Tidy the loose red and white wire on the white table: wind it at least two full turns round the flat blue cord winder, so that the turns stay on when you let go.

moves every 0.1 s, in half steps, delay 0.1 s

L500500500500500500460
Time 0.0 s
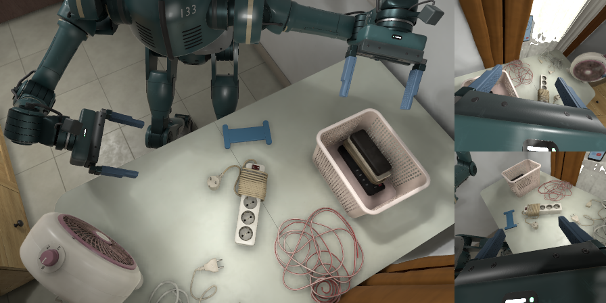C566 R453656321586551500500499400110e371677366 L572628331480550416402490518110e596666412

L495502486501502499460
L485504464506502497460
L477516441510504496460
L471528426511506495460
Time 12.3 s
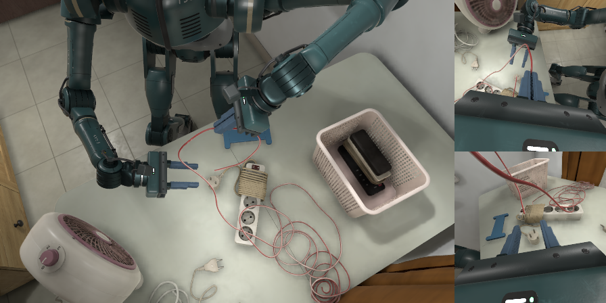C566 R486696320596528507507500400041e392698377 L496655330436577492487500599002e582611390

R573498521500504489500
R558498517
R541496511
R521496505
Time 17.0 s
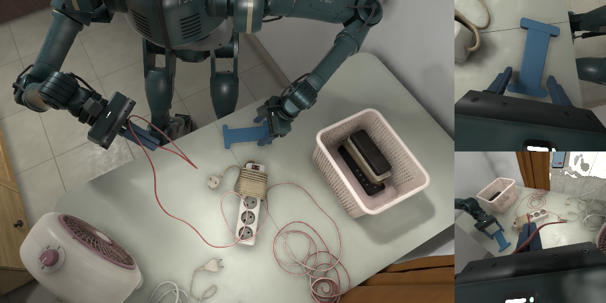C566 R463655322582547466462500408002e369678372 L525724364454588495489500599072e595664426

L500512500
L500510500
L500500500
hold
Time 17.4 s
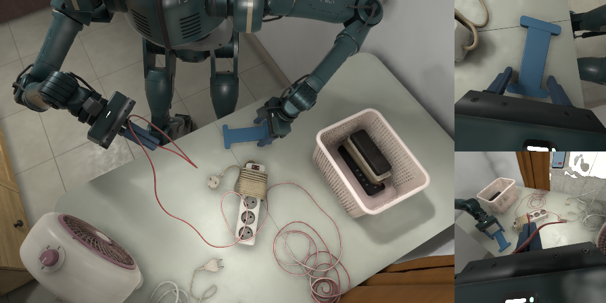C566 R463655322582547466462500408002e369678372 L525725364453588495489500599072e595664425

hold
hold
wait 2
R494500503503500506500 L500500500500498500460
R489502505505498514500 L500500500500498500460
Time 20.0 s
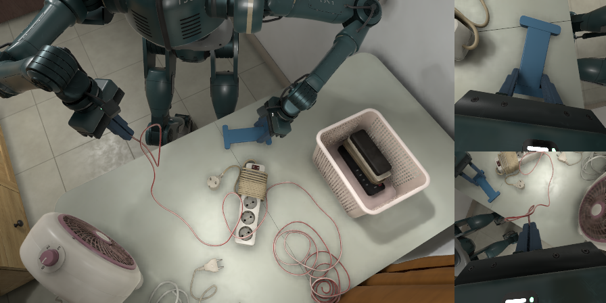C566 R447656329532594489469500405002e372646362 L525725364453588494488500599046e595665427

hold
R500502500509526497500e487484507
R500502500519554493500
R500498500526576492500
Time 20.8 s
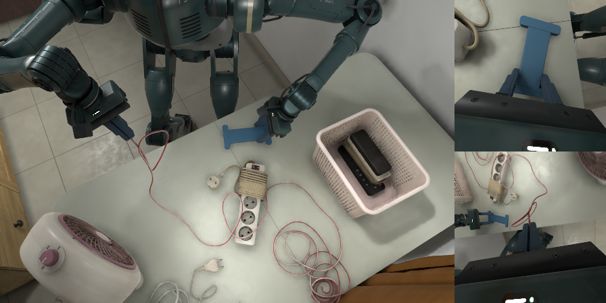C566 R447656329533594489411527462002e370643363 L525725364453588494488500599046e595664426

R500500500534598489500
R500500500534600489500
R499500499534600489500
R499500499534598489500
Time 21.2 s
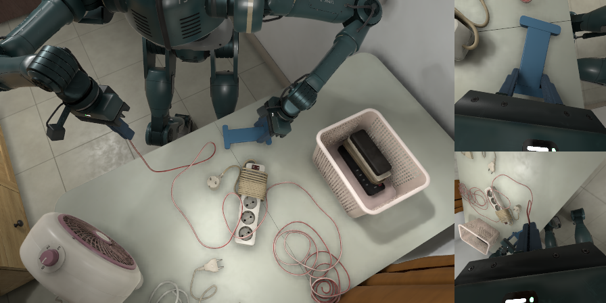C566 R447656329532594489419533548002e369641364 L525725364453588494488500599046e595664426

R500498500531596489500
R501498501526580492500
R501500501519556493500
R500502500510528496500
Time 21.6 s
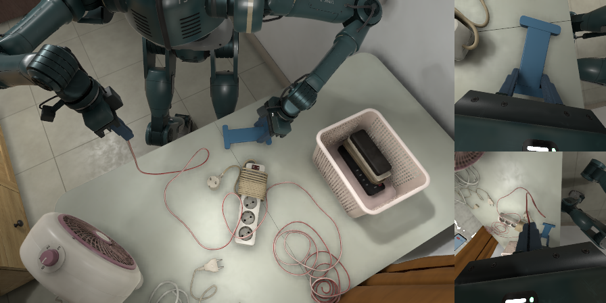C566 R447656329532594489463523590002e369640364 L525725364453588494488500599046e595664426

hold
R500500500
R500500500500500500500
hold
R501498499499498501500
R502496496490488501500
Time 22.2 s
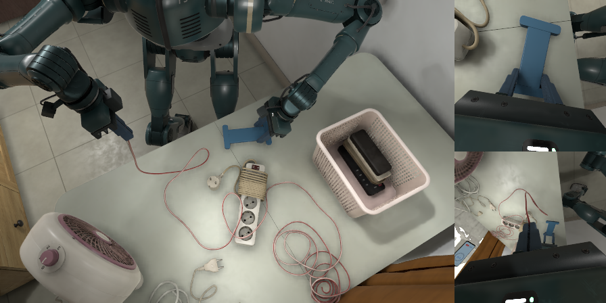C566 R447656329532594489467522592002e369640364 L525725364453588494488500599046e595664426

R503492492480476502500
R506486486469464505500
R509482483459456506500
R510482482456452506500
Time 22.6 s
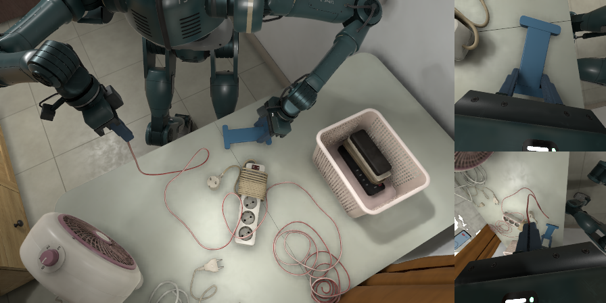C566 R448654327533592479448537577002e368639364 L525725364453588494488500599046e595664426

R510482482455450507500
R513482482457452508500
R516484485457450508500
R519488485456450506500
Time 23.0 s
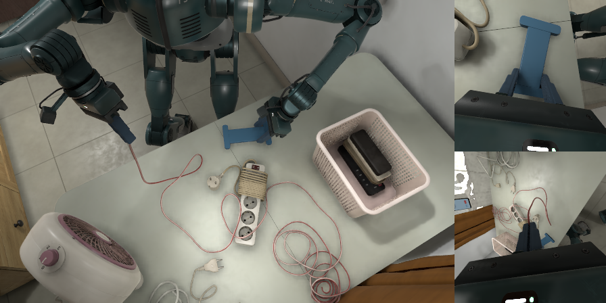C566 R451650323540584462423553537002e366640365 L525725364453588494488500599046e595664426

R519492485456450506500
R521496488455450507500
R523500489455450507500
R521504493456450506500e481524512
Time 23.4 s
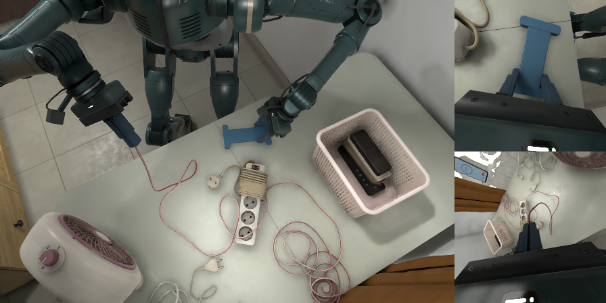C566 R455648320550573454416553493002e364644367 L525725364453588494488500599046e595664426

R520510498457452508500
R518514502456450509500
R517514503456450506500
R515514505456450506500
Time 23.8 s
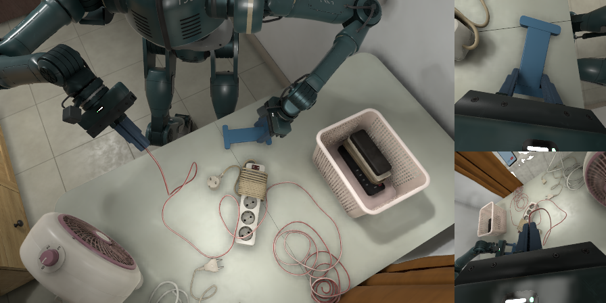C566 R460650320566559453427535441002e359652370 L525725364453588494488500599046e595665427

R515516505457450508500
R514514506463456508500
R508512506469466505500
R506508506477474502500
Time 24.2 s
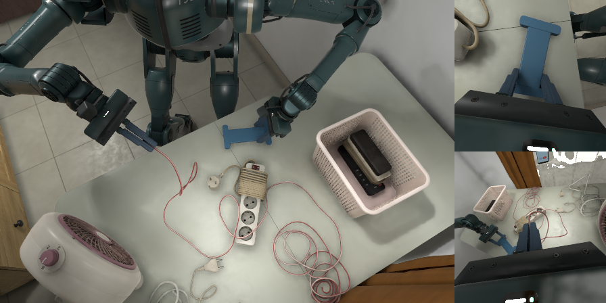C566 R463653321578549462451510413002e358658372 L525725364453588494488500599046e595665427

R504506504484482504500
R503504500491490503500
hold
R500500500
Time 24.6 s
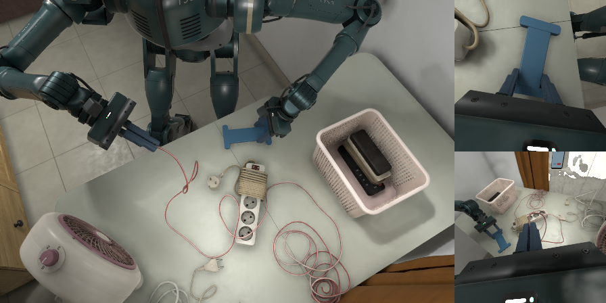C566 R463655321582547466462500408002e358659373 L525725364453588494488500599046e595665427

hold
L500496500
L497478500
L494456500
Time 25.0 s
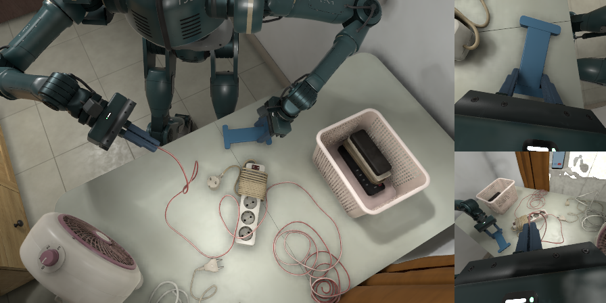C566 R463654321582547466462500408002e358659373 L525724364453588494488500599046e595665427

L485434493500492500500
L472420485500484500500
L461418476501478499500
L451424469503476500500
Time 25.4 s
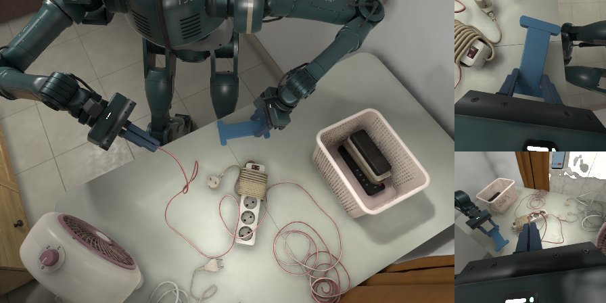C566 R463654321581547466462500408002e358659373 L519707360455588489477500597046e596658420

L444436462501474501500
L440442458499474501500e475340410
L433446462499474501500e452356413
L424452467501472501500e438378415
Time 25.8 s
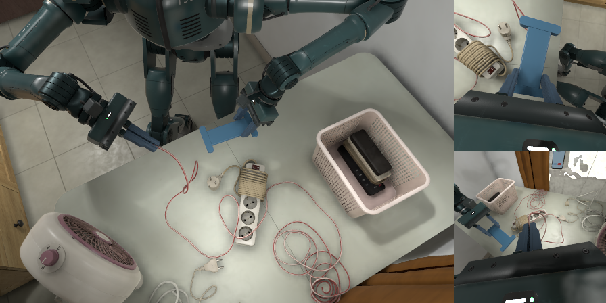C566 R463654321581547466462500408002e358659373 L506693352458589481459500591046e591625400

L420458468501472501500
L419462467499472501500
L422468459499474501500
L428476447499478501500e421456437
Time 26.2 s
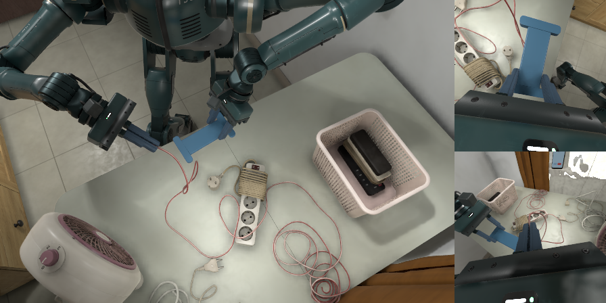C566 R463654321581547466462500408002e358659373 L489685344463589473441500581046e572604384

L445484448500488503500e449494447
L466492458500496503500e474508464
L486496477
L496498493
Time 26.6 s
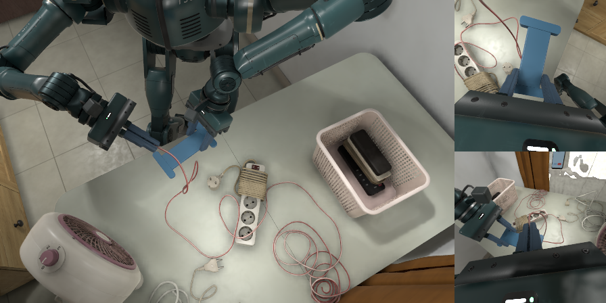C566 R463654321581547466462500408002e358659373 L480683335464589471437500577046e564603376

hold
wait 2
L500500500
R498504510 L504496496
R497514528 L513488485
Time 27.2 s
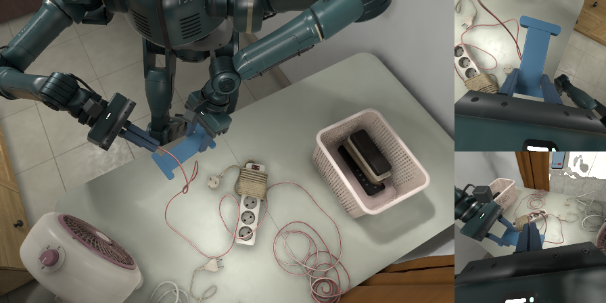C566 R463655322582547466462500408002e357659373 L480682335464588471437500577046e565603376

R496530545 L519474476
R500548555 L522460474
R499564548 L519448476497500500500
R497578528500496500500 L512440486497502500500
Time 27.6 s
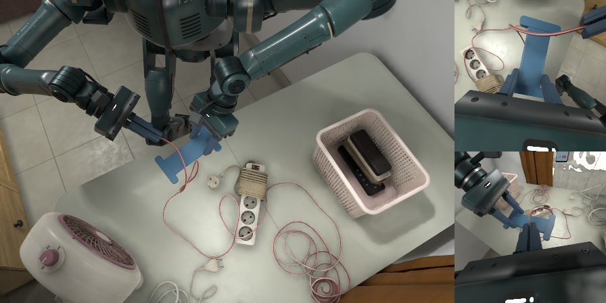C566 R463665332581547466461500408002e352664379 L485674330464588470437500577046e569604379

R497586506500492500500 L501440499497506503500
R499584482500486500500 L491446508497510506500
R504576460501482501500 L484458521496512507500
R508560442501482501500 L479470533496514507500e513506510
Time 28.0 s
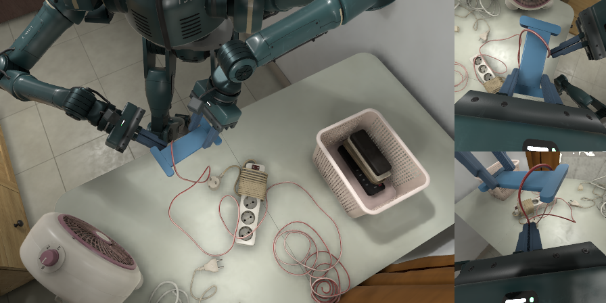C566 R463682329585547474471500404002e353673382 L483663331459586470442500581046e571603383

R510542441500484500500 L478484541496514507500e511508509
R510522449500486500500 L481496535497510506500e508504506
R506508466499492501500 L487500524498506504500
R505500485 L494500511
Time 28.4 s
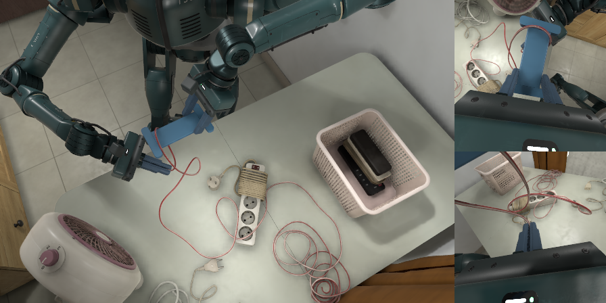C566 R465688318587547483480501402002e361676376 L479661339454584472448500585046e573604385

hold
R500500500500500500500 L500500500499502501500
L500500500
hold
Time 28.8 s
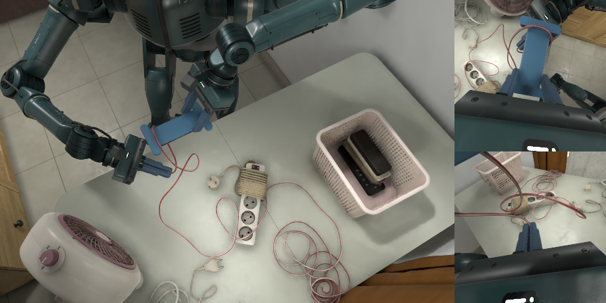C566 R465688318587547483481500402002e361676376 L479661339453584472449500586046e573604385

hold
hold
hold
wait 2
R496500498 L499498501500508500500
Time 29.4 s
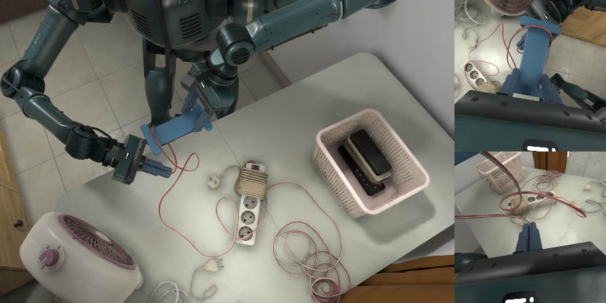C566 R465688318587547483481500402002e361676376 L479661339453584472449500586046e573604385

R490500498500498500500 L496496501500516500500
R484500498 L494496503499524501500
R479498498500498500500 L493496504500532503500
R477496497500496500500 L494496506500534503500
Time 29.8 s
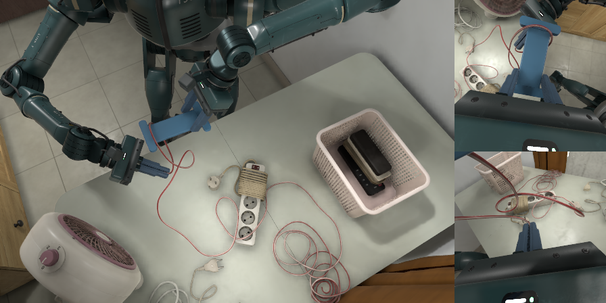C566 R462688318587547484482500402002e360676377 L478660339449583478461501592046e574607383

R478496494500496500500 L496498507500534503500
R478496494500496500500 L496500510500534503500
R476492487500496500500 L497504514500534503500
R477478473500492500500 L501518524500530503500
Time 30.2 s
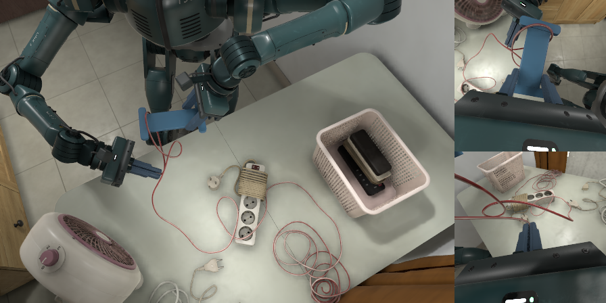C566 R457687316587547487485500401002e359675378 L477660341444583492486500599046e575612380

R483462459500488500500 L505536534501526504500
R494440453500486500500 L505558537501520507500e515522505
R504420458499488501500 L506576533501514507500e510510507
R515408475499490501500 L505584520500508506500e503512497
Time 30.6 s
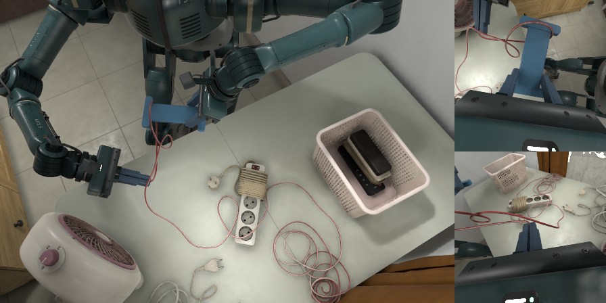C566 R454679309588547494493500400002e364671372 L478668347441581501502500600046e577616380

R524406493500492500500 L501584504501502504500e492506486
R535410514500494500500 L497582486501492504500e484506477
R540416531500496500500 L498576469500484503500e482508473
R541424549499498499500 L502568453500476500500e478506471
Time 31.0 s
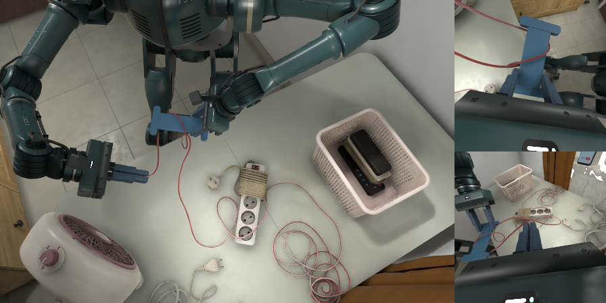C566 R460657308588547500500500400002e371658364 L478689347438579501501500600046e575618376

R537438559 L508556445500470500500e477500475
R524458554 L511538448500474500500e481498483
R515474544 L514524456500482497500e485498487
R507488524 L509512475500490497500e490498493
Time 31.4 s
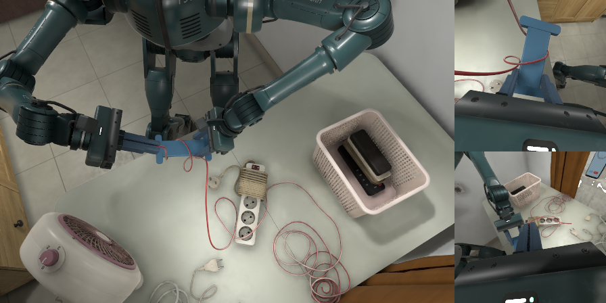C566 R467646319588547500500499400002e369655364 L480699338438578490484500599046e572618372

R503494509 L503504492e494496497
R501498501 Le496496498
hold
L500500500501500499500
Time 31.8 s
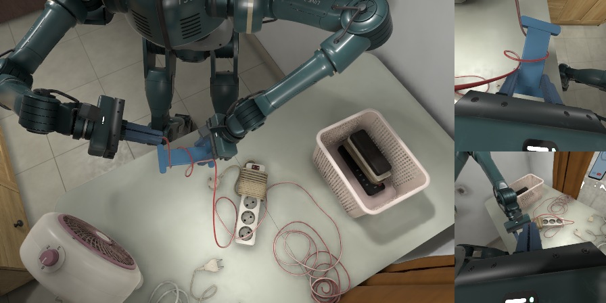C566 R468644322588547500501500400002e368654365 L481700334439578487480500598046e571618372

hold
hold
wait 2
R502496523 L510504479500492500500
R503494550 L524508455501484499500
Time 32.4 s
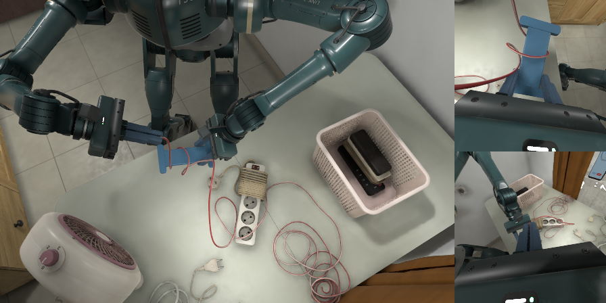C566 R468644322588547500501500400002e368654365 L481700334439578487479500598046e571618372

R498504574e460500525 L541502436501480499500
R492516588501498499500 L554492423500478497500
R485532592 L557476423500482497500
R484550585 L552464430500490497500e510498510
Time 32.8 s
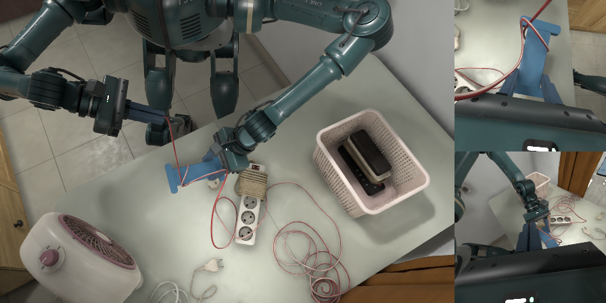C566 R467646339588547500501500400002e358656372 L491700319442579479465500594046e574621374

R483566575 L547448439e508494512
R484580562 L542436451500498500500e510496513
R486590544 L535428467e511492517
R488596528 L530422479e508484520
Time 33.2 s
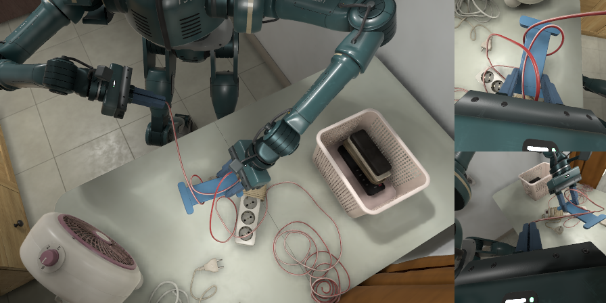C566 R463662354589546501501500400002e349665383 L501688307444579477462499592046e577620377

R491600511 L524418493e509480524
R494602494 L520418506e512480527
R499598476500500503500 L512422519e512480530
R505594462 L508426531e513480534
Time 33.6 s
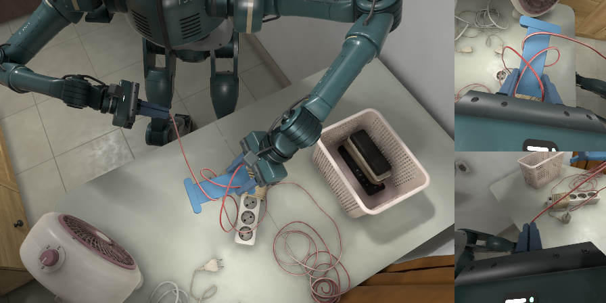C566 R462684355589546501501500400002e348674389 L506670307444579477462499592046e579615383

R514584445 L500434544e515482539
R521572435 L493444554e515486539
R527560424 L486454563500500500500e518494539
R530546416 L480464569e518496539
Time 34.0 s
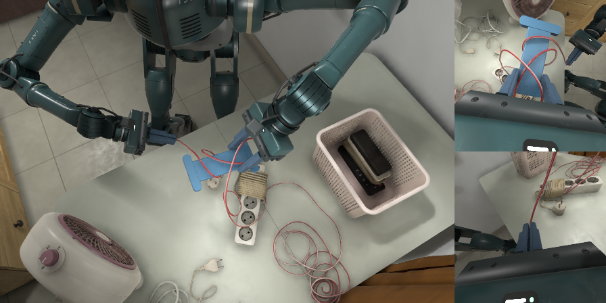C566 R465699344589546501501500400002e354681386 L506657316444579477462500592046e581612389

R533526410 L476478573e518500536
R537512406 L470490576e516504531
R540494406 L467504576e514506529
R540480409 L467516573e511508523
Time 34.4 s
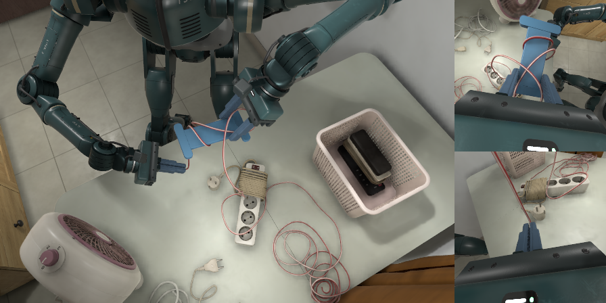C566 R472706325588547502502500400002e369684376 L501652331444580477462500592046e585612397

R540460412 L469528569e508508517
R540448423 L470538562e507508510
R531450443 L475538546500500500500e503504503
R521462464 L482532528
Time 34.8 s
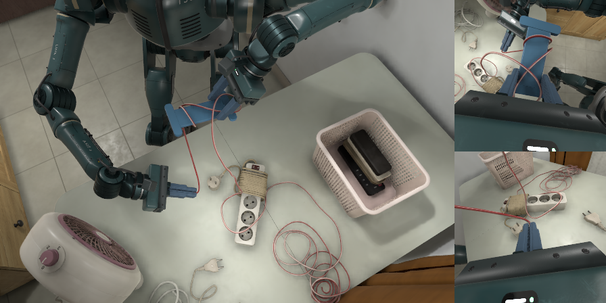C566 R482697305588547502502500400002e388676363 L493659348444579477461500592046e587613401

R510478482 L490518515
hold
hold
R499500501501500499500
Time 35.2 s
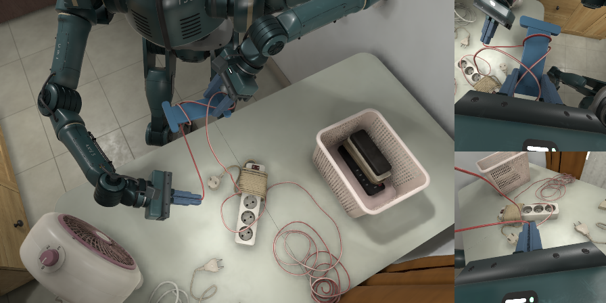C566 R484693302588547501501500400002e391674361 L491662350444580477461500592046e587613401

R500500500
R500500500500500500500
R500500500
hold
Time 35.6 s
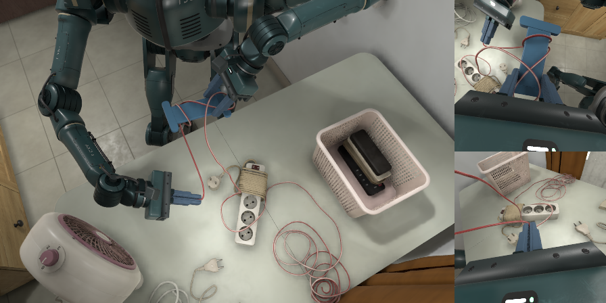C566 R484693302588547502501501400002e391674361 L491662350444580477461500592046e587613401

R500498497 L499502501
R509480489 L494516508
R519458479 L488534517
R525432477499502501500 L485556517500500503500
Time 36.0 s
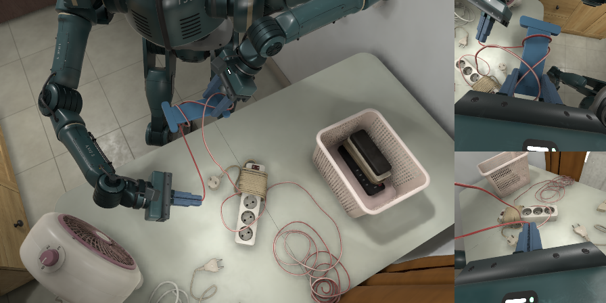C566 R486689299588547502502501400002e394671360 L490666352444580477461500592046e586612400

R526412481 L484572512498502504500
R518400496 L486580503e481496463
R510400513 L490580487e476494451
R498404532 L496574470e476502449
